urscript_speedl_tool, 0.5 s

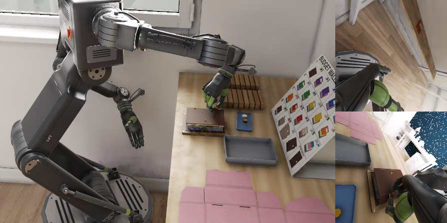R 210 791 1359, 0 100 0, -72 0 -69, 4, tips 17 33 106, 19 59 108, 6 45 63, -10 43 56, -22 42 51. L -112 1008 1490, 2 8 -100, -54 -84 -7, 96, tips 15 12 123, 21 -106 124, 4 -106 125, -13 -107 122, -28 -104 102. Base. Camera 1616, 2 51 86, 100 -3 0

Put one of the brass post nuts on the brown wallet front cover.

speedl(in_tool([0.003, -0.005, 0.000, 0.00, -0.01, 1.90]), a=5) # right
rq_move(255) # right
set_thumb([0.000, 0.000, 0.000]) # right
set_index([0.000, 0.000, 0.000]) # right
set_middle([0.000, 0.000, 0.000]) # right
set_ring([0.000, 0.000, 0.000]) # right
set_little([0.000, 0.000, 0.000]) # right
speedl(in_tool([0.000, 0.000, 0.000, 0.00, 0.00, 0.00]), a=5) # left
rq_move(0) # left
set_thumb([0.000, 0.000, 0.000]) # left
set_index([0.000, 0.000, 0.000]) # left
set_middle([0.000, 0.000, 0.000]) # left
set_ring([0.000, 0.000, 0.000]) # left
set_little([0.000, 0.000, 0.000]) # left
set_base([0.000, 0.000, 0.000])
